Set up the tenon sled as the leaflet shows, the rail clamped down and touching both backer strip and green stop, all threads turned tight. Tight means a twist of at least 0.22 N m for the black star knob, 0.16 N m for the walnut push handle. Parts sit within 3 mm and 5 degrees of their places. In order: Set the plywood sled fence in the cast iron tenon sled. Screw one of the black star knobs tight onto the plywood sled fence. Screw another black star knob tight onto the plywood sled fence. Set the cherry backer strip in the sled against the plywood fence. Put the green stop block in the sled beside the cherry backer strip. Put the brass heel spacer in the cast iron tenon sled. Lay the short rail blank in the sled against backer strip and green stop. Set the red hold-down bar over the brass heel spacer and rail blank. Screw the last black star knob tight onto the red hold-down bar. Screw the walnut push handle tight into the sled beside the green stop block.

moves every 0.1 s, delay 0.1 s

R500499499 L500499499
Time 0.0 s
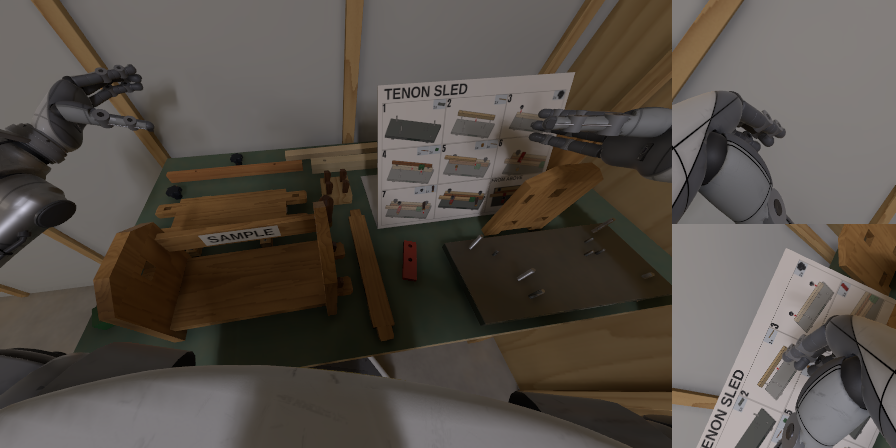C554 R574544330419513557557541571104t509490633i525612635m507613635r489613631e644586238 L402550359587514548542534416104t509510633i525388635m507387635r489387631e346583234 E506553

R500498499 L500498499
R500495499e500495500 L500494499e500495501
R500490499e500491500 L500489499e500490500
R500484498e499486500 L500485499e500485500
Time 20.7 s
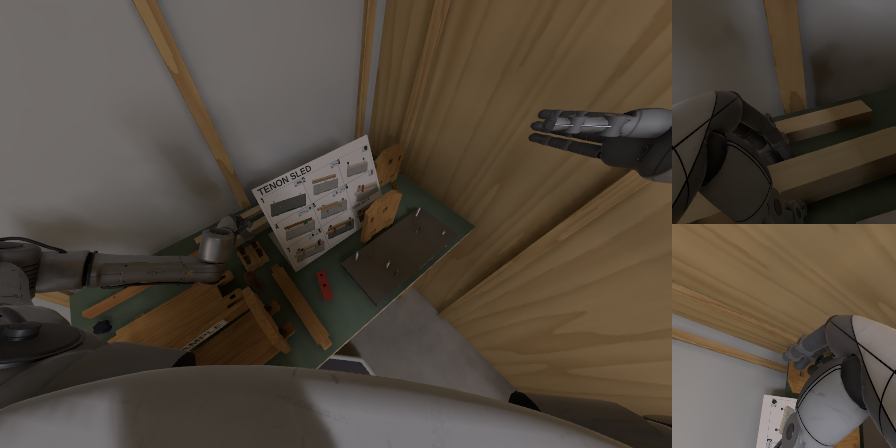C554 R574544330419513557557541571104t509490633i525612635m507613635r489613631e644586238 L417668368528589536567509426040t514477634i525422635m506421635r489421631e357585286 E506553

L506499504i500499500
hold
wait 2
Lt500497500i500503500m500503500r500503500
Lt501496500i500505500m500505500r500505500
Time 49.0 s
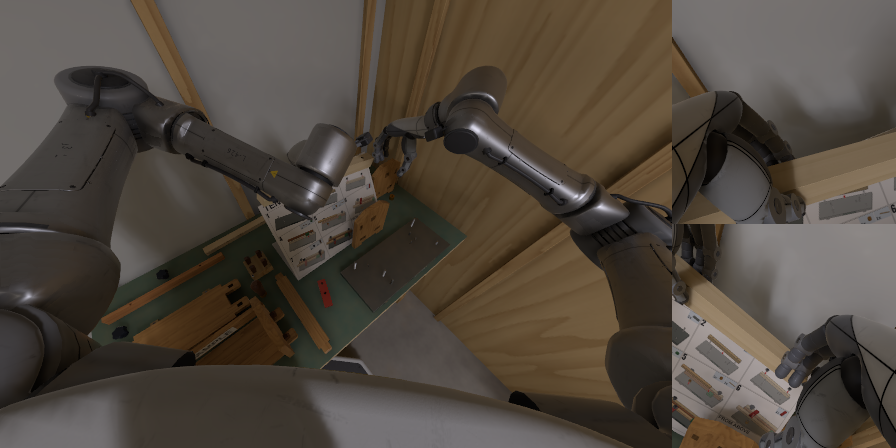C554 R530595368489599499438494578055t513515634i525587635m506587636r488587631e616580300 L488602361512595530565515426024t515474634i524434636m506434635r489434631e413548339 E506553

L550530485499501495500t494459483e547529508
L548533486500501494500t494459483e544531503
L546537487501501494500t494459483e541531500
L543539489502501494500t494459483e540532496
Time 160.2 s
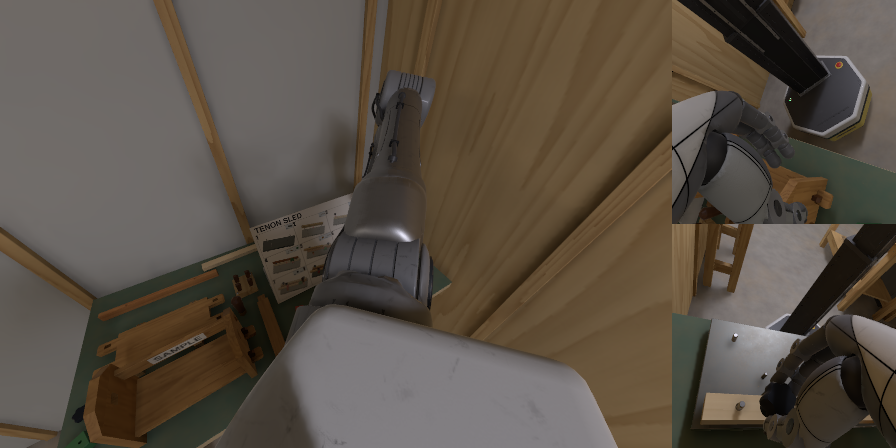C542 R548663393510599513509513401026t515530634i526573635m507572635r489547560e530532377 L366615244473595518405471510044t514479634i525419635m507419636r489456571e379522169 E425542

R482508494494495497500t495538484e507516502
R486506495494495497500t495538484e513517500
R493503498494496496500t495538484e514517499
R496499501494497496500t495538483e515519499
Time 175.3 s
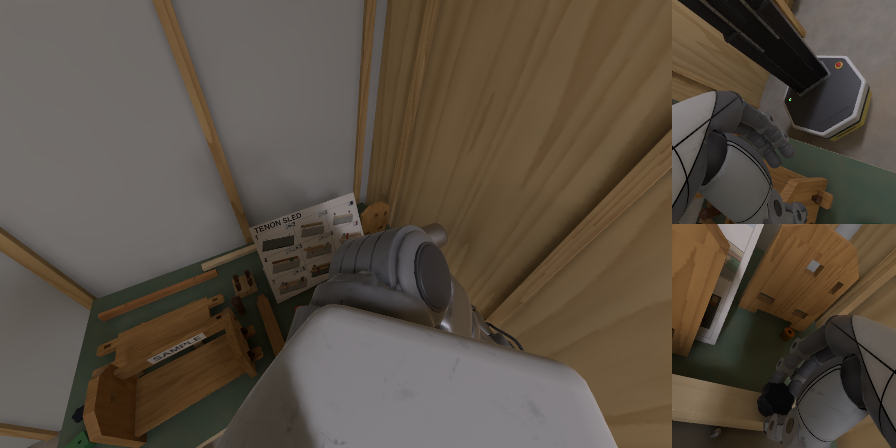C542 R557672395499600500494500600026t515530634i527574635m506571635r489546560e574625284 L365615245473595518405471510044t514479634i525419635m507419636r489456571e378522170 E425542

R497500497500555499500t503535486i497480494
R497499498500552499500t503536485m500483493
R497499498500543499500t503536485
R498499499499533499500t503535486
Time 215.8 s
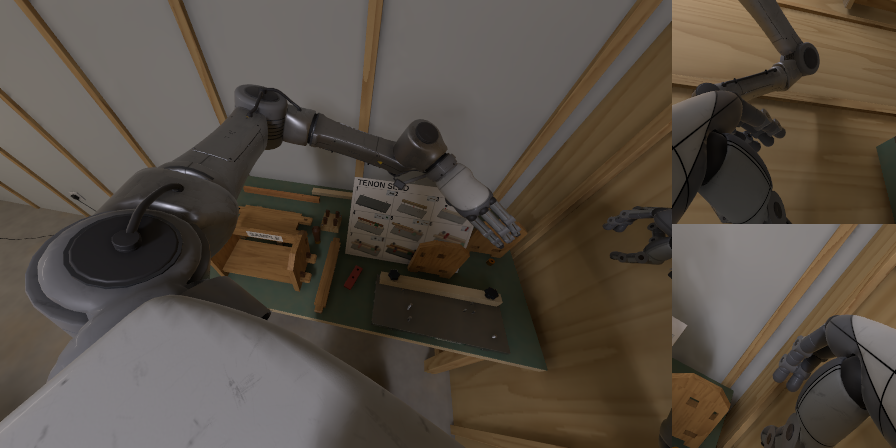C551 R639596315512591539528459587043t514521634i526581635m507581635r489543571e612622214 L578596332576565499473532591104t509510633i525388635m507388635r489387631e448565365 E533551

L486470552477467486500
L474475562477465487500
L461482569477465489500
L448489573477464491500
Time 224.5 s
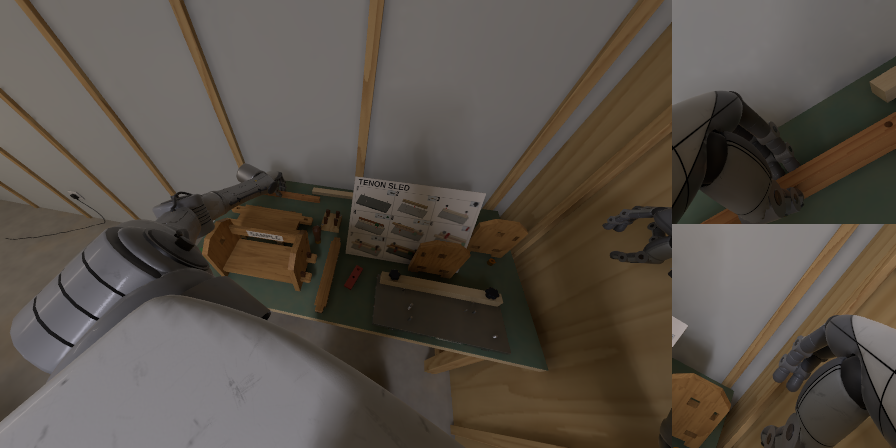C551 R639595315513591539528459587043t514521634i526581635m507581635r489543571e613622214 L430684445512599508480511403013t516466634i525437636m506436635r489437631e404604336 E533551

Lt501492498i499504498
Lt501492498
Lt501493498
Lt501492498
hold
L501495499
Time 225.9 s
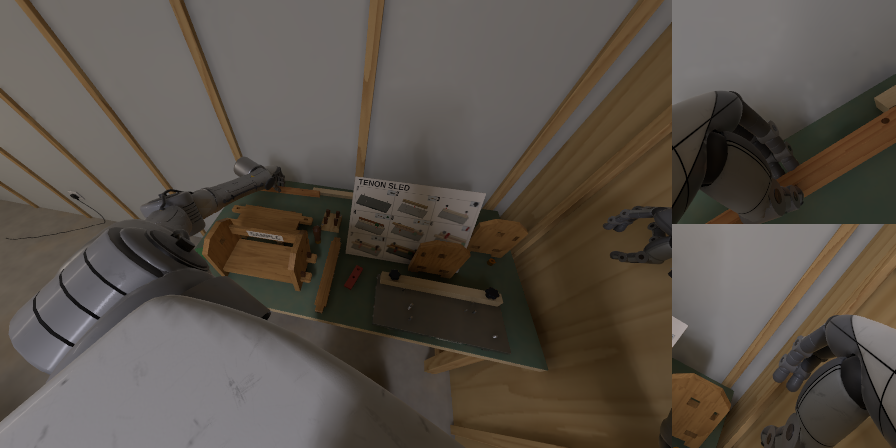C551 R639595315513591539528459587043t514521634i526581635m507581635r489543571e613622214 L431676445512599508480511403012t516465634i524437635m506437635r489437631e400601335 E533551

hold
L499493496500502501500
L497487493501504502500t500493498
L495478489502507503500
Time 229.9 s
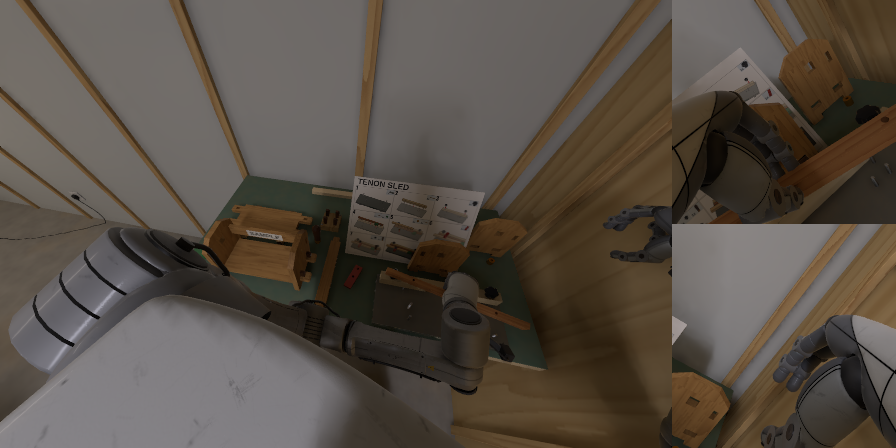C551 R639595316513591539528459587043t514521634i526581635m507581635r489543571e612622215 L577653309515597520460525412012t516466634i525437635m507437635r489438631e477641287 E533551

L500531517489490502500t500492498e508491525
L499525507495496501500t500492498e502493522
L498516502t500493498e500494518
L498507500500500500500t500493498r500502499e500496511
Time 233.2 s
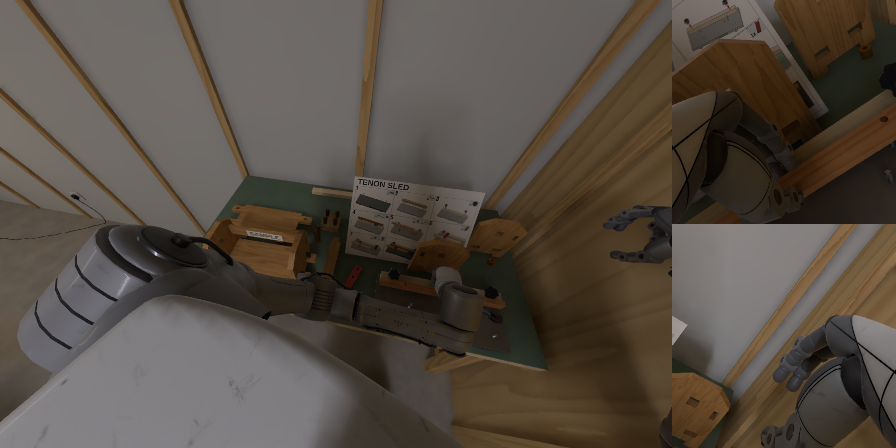C551 R639595316513591539528459587043t514521634i526581635m507581635r489543571e612622215 L579672320509599506474508404012t516466634i525437635m507437634r489438631e480636301 E533551

L498500499502500499500t500492498
L498500498506500499500t500492498r500502499
L499501497510500498500t500492498
L499502497512500497500t500492498
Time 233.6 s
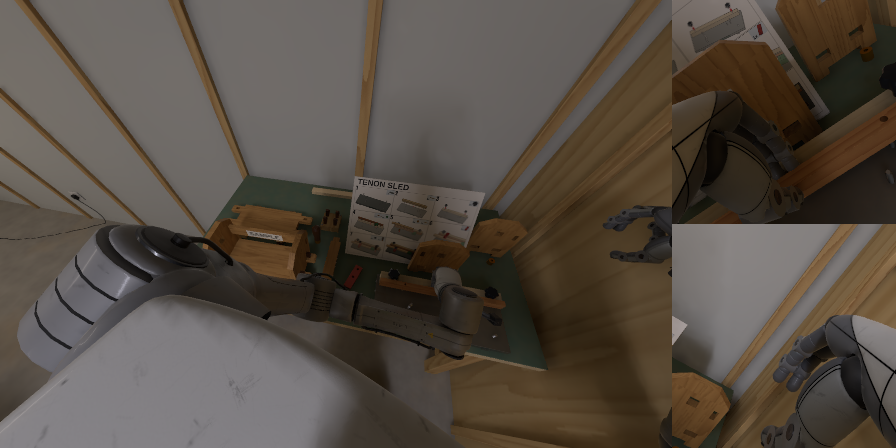C551 R639595316513591539528459587043t514521634i526581635m507581635r489543571e612622215 L579672319510599510474512404012t516466634i525437635m507437635r489438632e479636301 E533551

L499502497513500497500t500492498
L498502498514500497500t500493498r500501500e501499501
L498503499513499496500t500496500i500502500m500501500
L498502500509497494500t500499500i500501500m500501500r500501500
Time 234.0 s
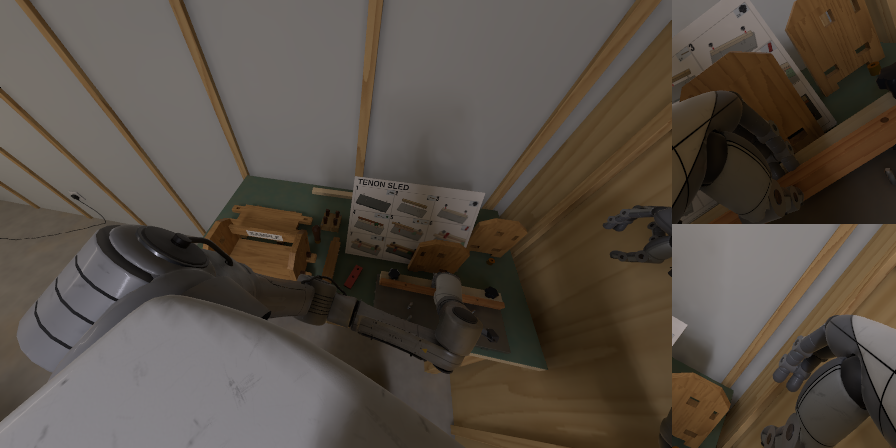C551 R639595316513591539528459587043t514521634i526581635m507581635r489543571e612622215 L579673319514595528475531408013t516466634i525437635m507437635r489438631e479637300 E533551

L497502500507497494500t500500499i500499500m500499500r500500499
L498502501506498496500t500500499r500499500
L498502501506499498500t500498500i500499500m500501500r500499500
L499502501507500498500t500498500m500500501
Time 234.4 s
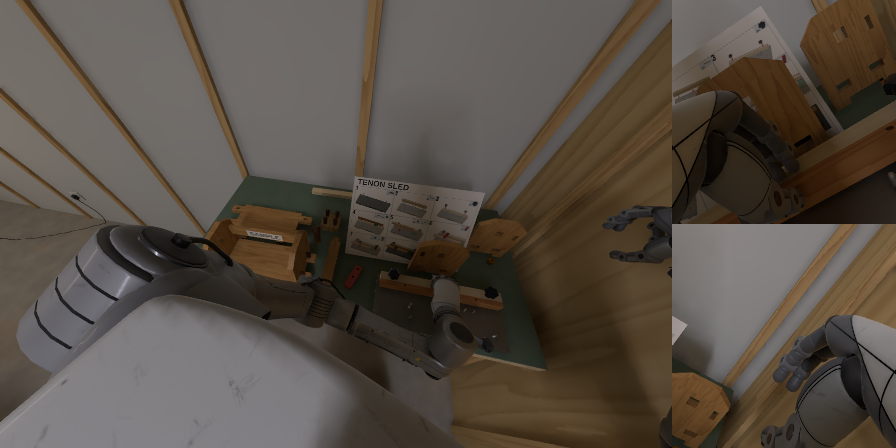C551 R639595316513591539528459587043t514521634i526581635m507581635r489543571e612622215 L579673319519589541481544412016t515468634i525436635m507437634r489438631e479637299 E533551

L499502501507500498500t500501500i500496500m500495501r500496500
L499503502507500498500t500502499i500495500m500492501r500495500
L499503502506500498500t500499499i500498500m500494500r500498500
L499501501505500499500t500501499i500496500m500493500r500496500
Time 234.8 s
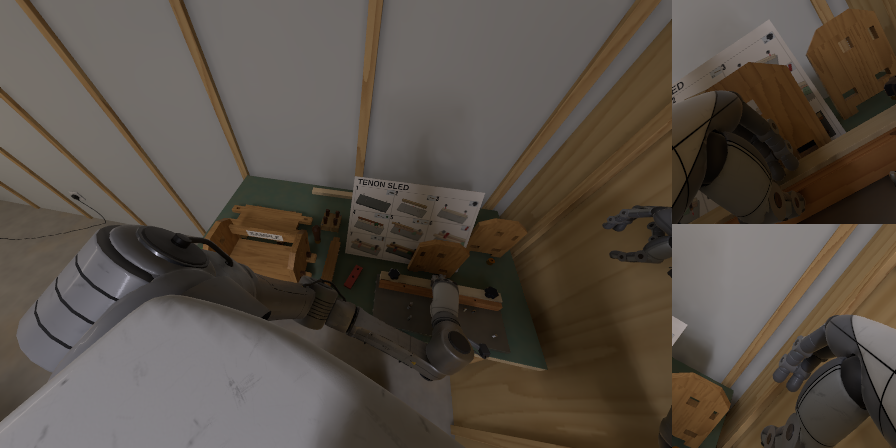C551 R639595316513591539528459587043t514521634i526581635m507581635r489543571e612622215 L579674320522584550482554417024t515473634i525432635m507432635r489434631e479637298 E533551

L499501501504500499500t500501499i500495500r500493500
L499502502504500499500
hold
Lt500499500
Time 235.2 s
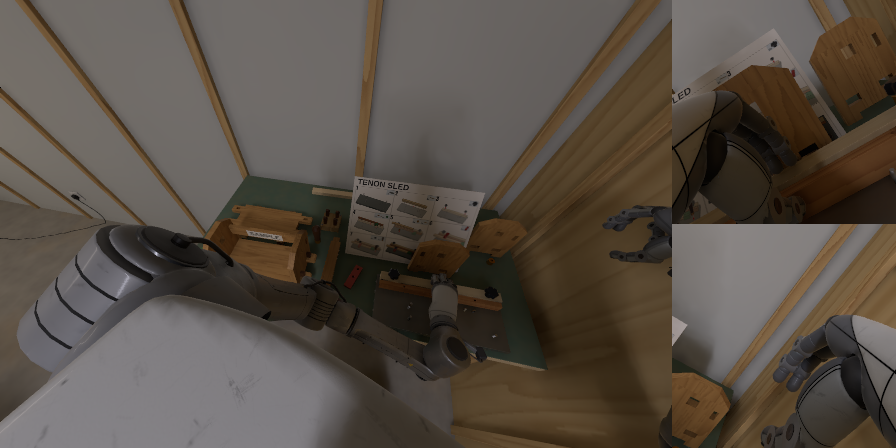C551 R639595316513591539528459587043t514521634i526581635m507581635r489543571e612622215 L579675320523581554483558420031t514475633i525428635m507427635r489428631e480637298 E533551

Lt500498500
Lt500497501
hold
L498499499
L497499495t501496500
L497494493498500500500e501500501
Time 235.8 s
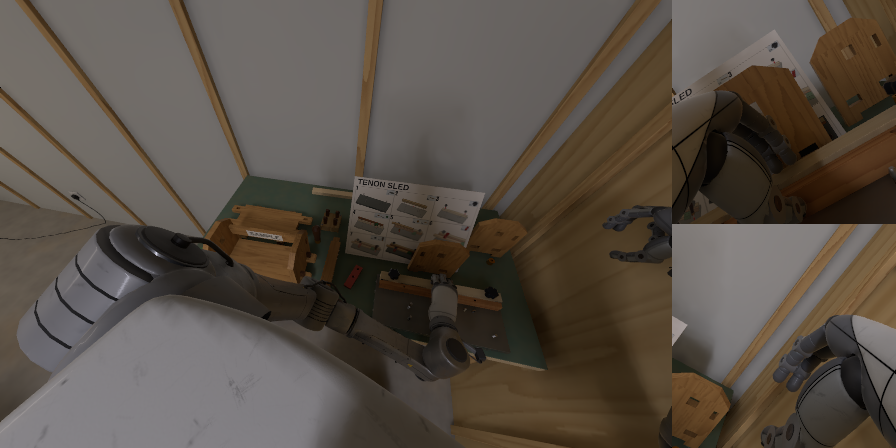C551 R639595316513591539528459587043t514521634i526581635m507581635r489543571e612622215 L578675319523581555483559421030t515473634i525427635m507427635r489427631e479637297 E533551

L498486494493500501500
L498482496491500502500
L498483497492500502500
L499488498494500501500
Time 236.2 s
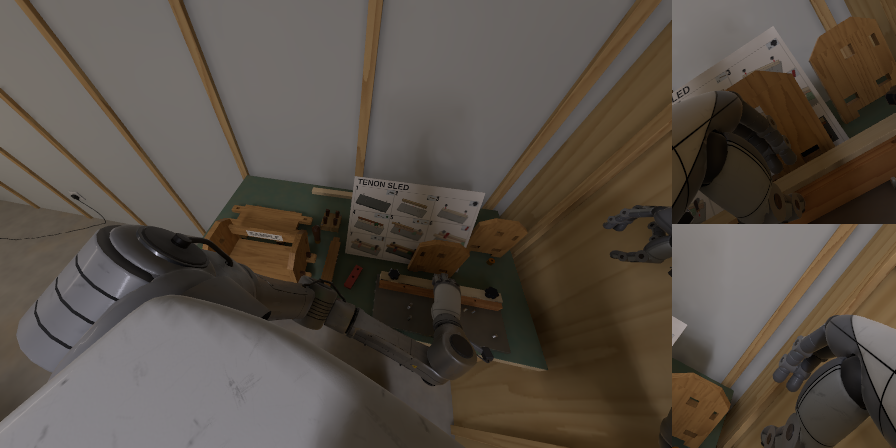C551 R639595316513591539528459587043t514521634i526581635m507581635r489543571e612622215 L578670317521586547482550416028t515472634i525427635m507427635r489427631e479637298 E533551

L499494499
hold
hold
L498494500t500501500i500499500r500499500
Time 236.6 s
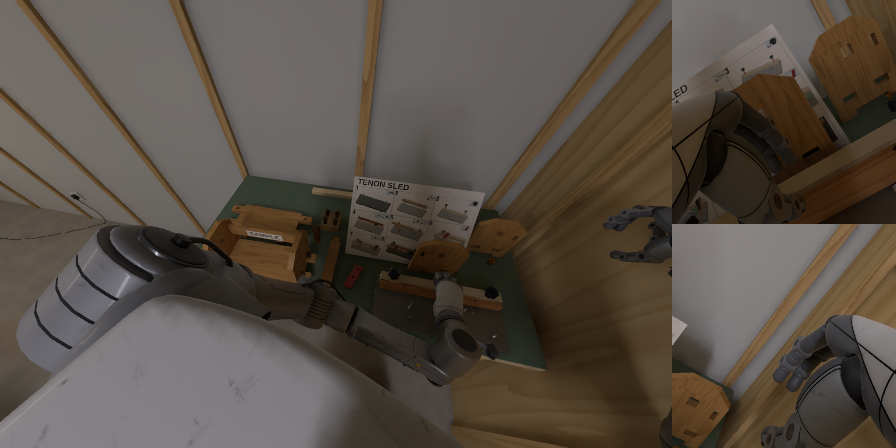C551 R639595316513591539528459587043t514521634i526581635m507581635r489543571e612622215 L578668317520588543482547414028t515471634i525427635m507427635r489427631e478637298 E533551

L498486499499499499500t500502500i500498500m500499500r500498500
L495478498493496495500
L491472495486493491500t500502500m500498500e496503495
L485467492479489487500t500502500i500498500m500498500r500498500e494506487
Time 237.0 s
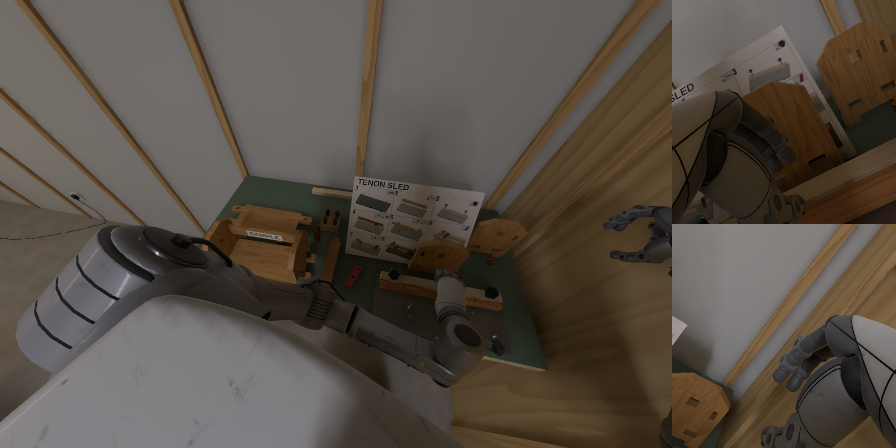C551 R639595316513591539528459587043t514521634i526581635m507581635r489543571e612622215 L576660315525590535489538408032t515473634i525425635m507425635r489425631e477638297 E533551

L480463492474486485500e494508479
L471460499472487486500t500503500i500497500m500497500r500497500e491508479
L463461509475490490500t500501500i500499500m500498500r500499500e489506487
L457470524486497496500t499504500i500497500m500496500r500496500e480504505
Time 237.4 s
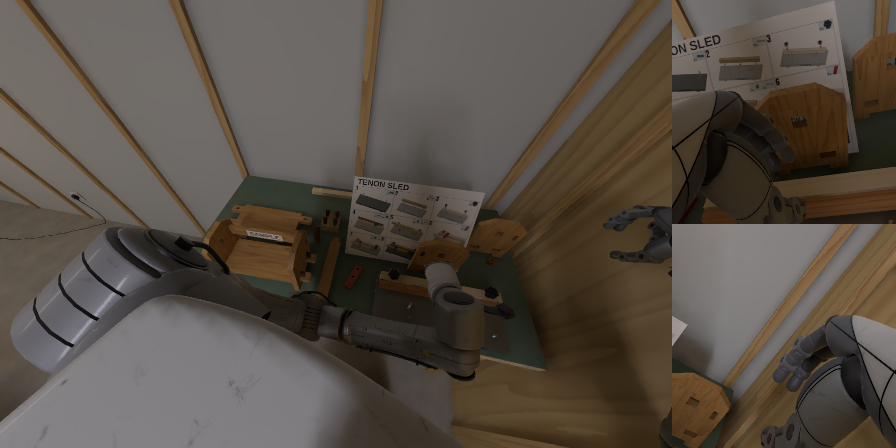C551 R639595316512591539528459587043t514521634i526581635m507581635r489543571e612622215 L568646313538592508509505400036t514476634i525423635m507423635r489422631e474641291 E533551

L455479536497505500500t500501500i500499500m500499500r500499500e469501524
L455484542505510503500t499504500i500496500m500496500r500496500e460498535
L455486543508511504500t500501500i500499500m500499500r500499500e455494537
L455487542509511505500t499504500i500496500m500496500r500496500e451490536
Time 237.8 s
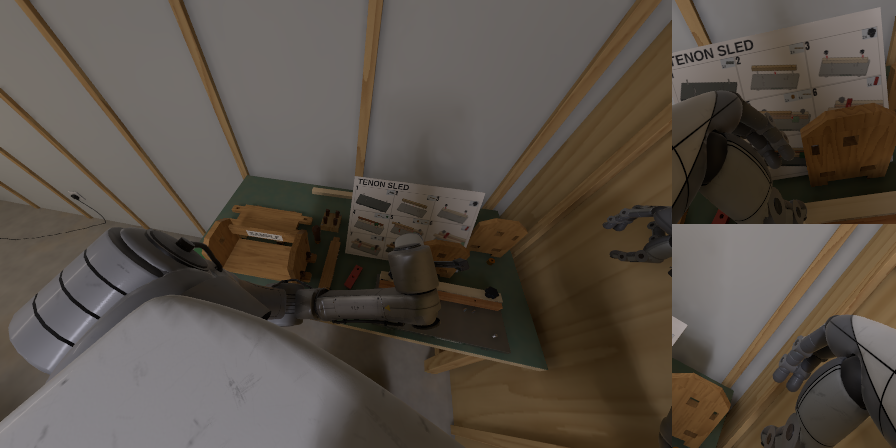C551 R639595316513591539528459587043t514521634i526581635m507581635r489543571e612622215 L550637328538593501500501400042t514478634i525420635m507420635r489419632e461642298 E533551

L455487542509512505500t500501500i500499500m500499500r500499500e447486535
L456487543508512505500t499504500i500496500m500496500r500496500e444482533
L455487543508512505500t500501500i500499500m500499500r500499500e442477530
L455488543508512505500t499504500i500496500m500496500r500496500e440473525
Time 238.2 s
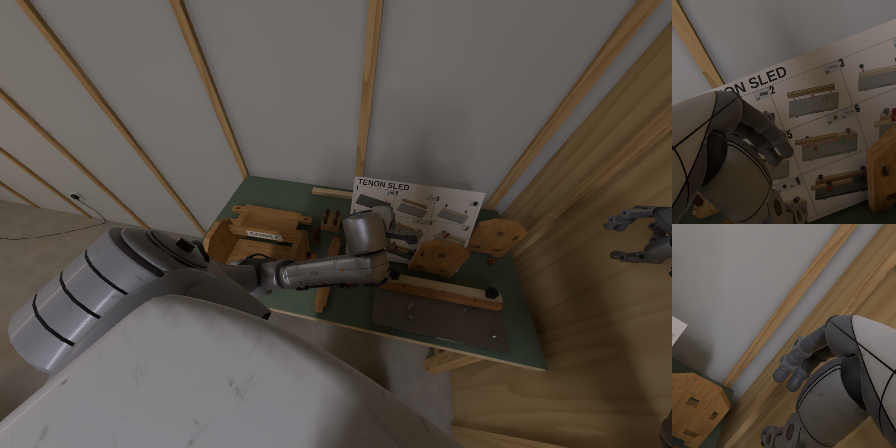C551 R639595315513591539528459587043t514521634i526581635m507581635r489543571e612622214 L528631349531595507480514403049t513482634i525417635m507416635r489416632e432634316 E533551

L455488543507512505500t500501500i500499500m500499500r500499500e439469521
L456487542507512504500t499504500i500496500m500496500r500496500e440464518
L455487542507512505500t500501500i500499500m500499500r500499500e441460513
L453488540507512505500t499504500i500496500m500496500r500496500e442457507
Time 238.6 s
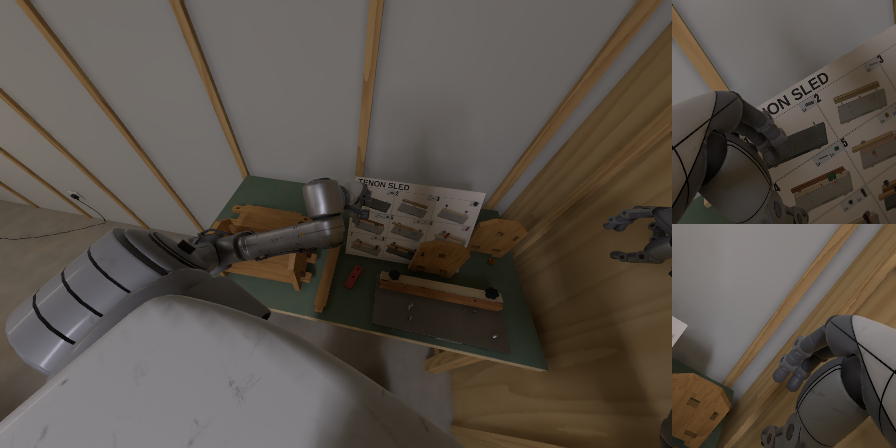C551 R639595315513591539528459587043t514521634i526581635m507581635r489543571e613622214 L510626368525596512461521410055t513484634i525414635m507413635r489413632e407618323 E533551

L451490537507512505500t500501500i500499500m500499500r500499500e443453501
L447492533507511506500t499504499i500496500m500496500r500496500e444451495
L445493529506511506500t500501499i500499500m500499500r500499500
L443495523505510506500t499504500i500496500m500496500r500496500
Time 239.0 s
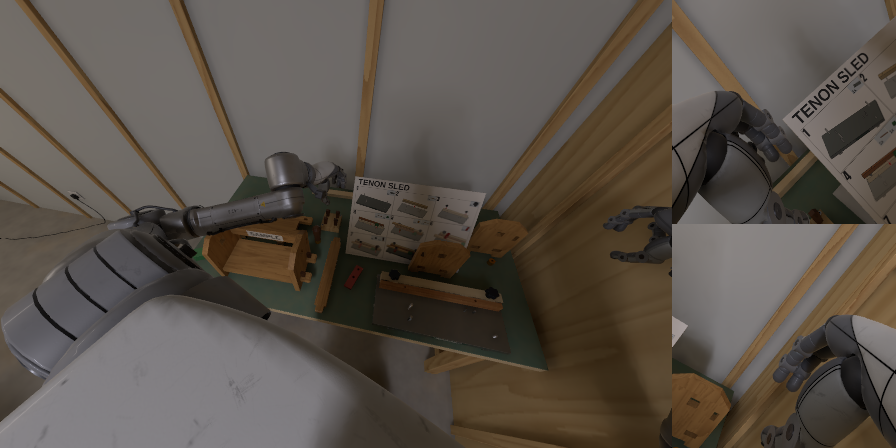C551 R639595315513591539527459587043t514521634i526581635m507581635r489543571e613622214 L488623383519597517444525421061t512487634i525411635m507410635r489410632e382597321 E533551

L441497518505510506500t500501500i500499500m500499500r500499500
L439499513505509506500t499505500i500496500m500496500r500496500
L438500508504509506500t500501500i500499500m500499500r500499500
L438502504503508506500t499504500i500496500m500496500r500496500
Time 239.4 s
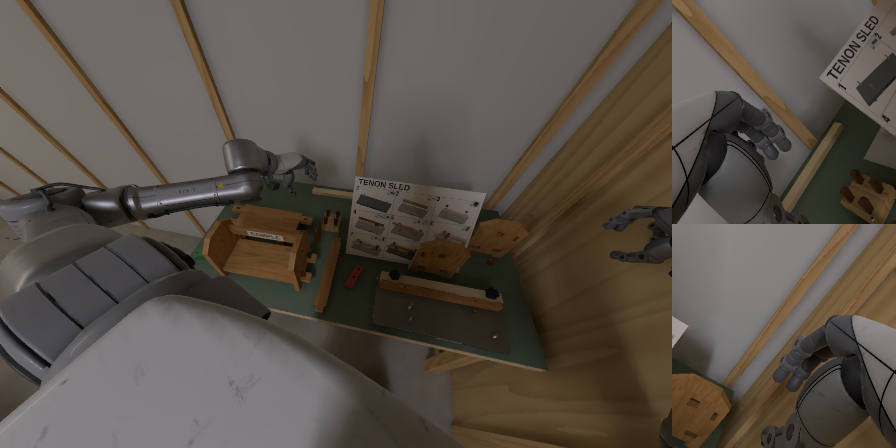C551 R639595316513591539527459587043t514521634i526581635m507581635r489543571e613622214 L462623389513597521431524432067t512491634i525408635m507407635r489407632e365572311 E533551

L438503502503507506500t500501500i500499500m500499500r500499500
L438504501503507506500t499504500i500496500m500496500r500496500
L441504500502507506500t500501500i500499500m500499500r500499500
L456503499502505505500t499504500i500496500m500496500r500496500
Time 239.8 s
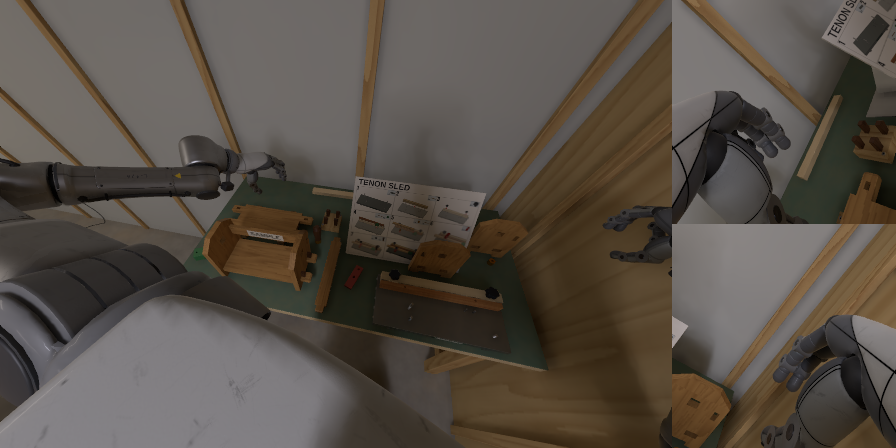C551 R639595316513591539527459587043t514521634i526581635m507581635r489543571e613622214 L435624391508597524422521442073t511494634i525405635m507404635r489404632e358547303 E533551

L471502499501503504500t499504500i500496500m500497500r500496500
L478501499500503503500e503478501
L479501499500503503500e504479502
L478500500501502503500e504483502
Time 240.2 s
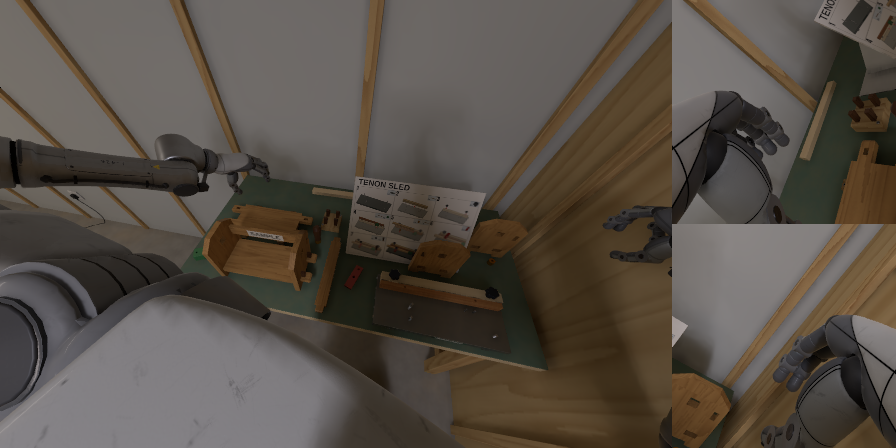C551 R639595316513591539527459587043t514521634i526581635m507581635r489543571e613622214 L425625391506597525418519446080t511497634i525401635m507401635r489400632e359538302 E533551

L476500500501501503500t500502500i500498500m500498500r500499500e500493497
L472500499501503504500e493507487
L468500498501504504500t500501500i500499500r500499500e487526478
L466500498501505504500e486540475
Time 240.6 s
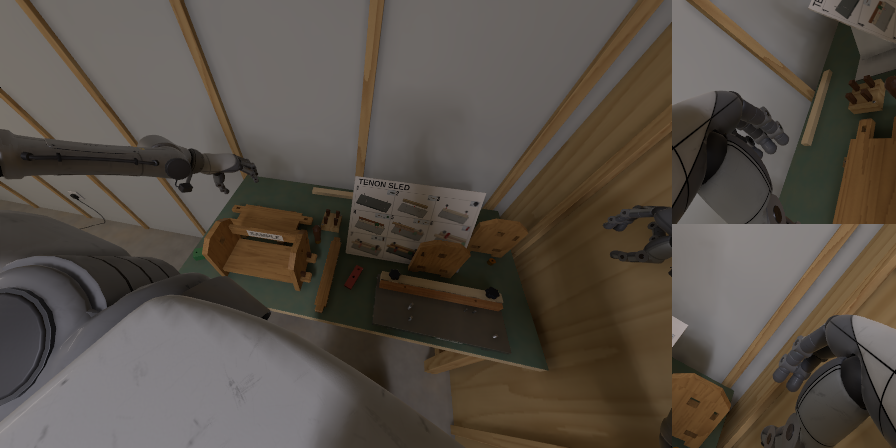C551 R639595316513591539528459587043t514521634i526581635m507581635r489543571e613622214 L412625391502596527415516450083t510499634i525399635m507399635r489399632e356539297 E533551

Re499500501 L459503497501506504500t500501500i500498500m500498500r500498500e488553472
L449506495501507505500e492552473
L444512489501507506500t500503500i500497500m500497500r500497500
L446519481501508506500
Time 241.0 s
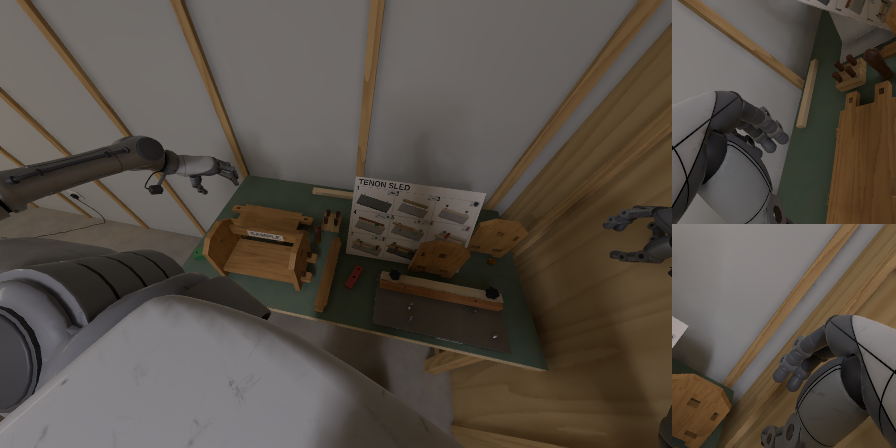C551 R639595316513591539527459587043t514521634i526581635m507581635r489543571e613622215 L395628390499596529410512457086t510500634i525397635m507398635r489397632e353556287 E533551

L452526473500508505500t500503500i500497500m500497500r500497500
L459531465500507505500e499520475
L465535460500506504500t500503500i500497500m500497500r500497500e500518473
L470536457500506503500e501518471
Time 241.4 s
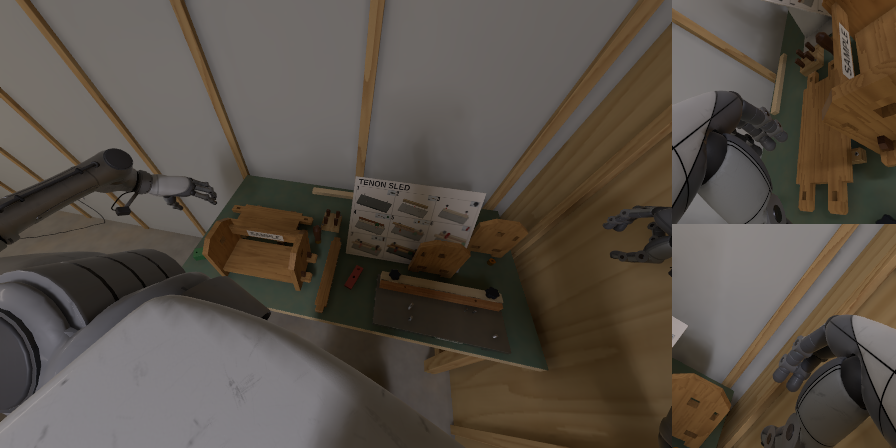C551 R640595316513591539528459587043t514521634i526581635m507581635r489543571e613622215 L374642376496595531405506469093t510504634i525394635m507394635r489394632e352570273 E533551

L476536461499505502500t500502500i500498500m500497500r500497500e502517477
L482535469499504502500t500501500e503516486
L488529481t500501500
L495521491500501501500
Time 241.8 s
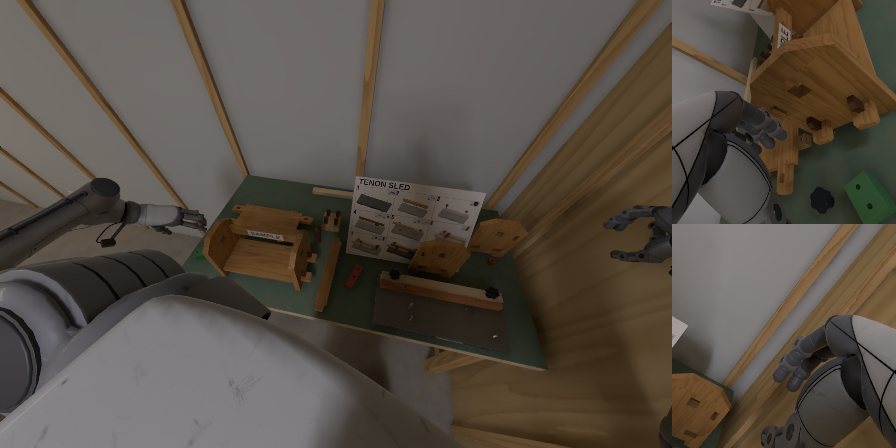C551 R640595316513591539527459587043t514521634i526581635m507581635r489543571e613622215 L366657364496595531403504475098t509506634i525392635m507392635r489391632e354577266 E533551

L499512496
L500504498
hold
hold
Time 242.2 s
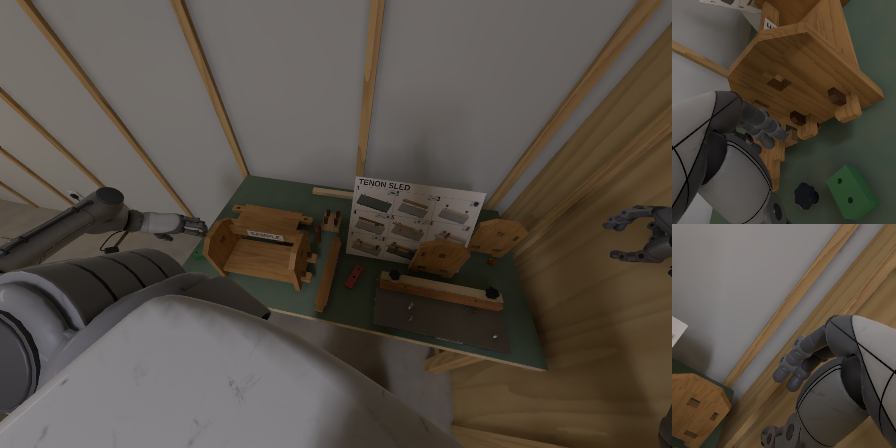C551 R640595316513591539528459587043t514521634i526581635m507581635r489543571e613622215 L365660363496595531403504475098t509506634i525392635m507392635r489391632e354579265 E533551

hold
hold
L501499499
L502499498
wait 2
